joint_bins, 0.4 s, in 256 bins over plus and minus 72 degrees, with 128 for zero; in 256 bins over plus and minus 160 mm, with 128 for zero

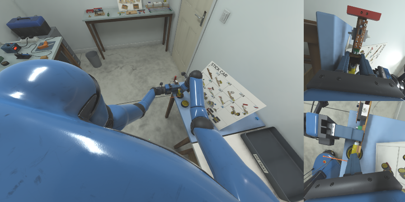R joints -25 43 56 7 -90 141, 639 77 870, 10 19 -98, 90 -43 1, 0. L joints 9 25 42 105 -59 153, 687 123 839, 68 -73 0, 0 0 100, 32. Torso joints 647. Base. Camera 85 34 1556, 43 26 -86, 52 -86 0

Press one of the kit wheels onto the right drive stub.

128 128 126 128 130 128 4 128 128 128 128 128 128 0 128 128 128 128
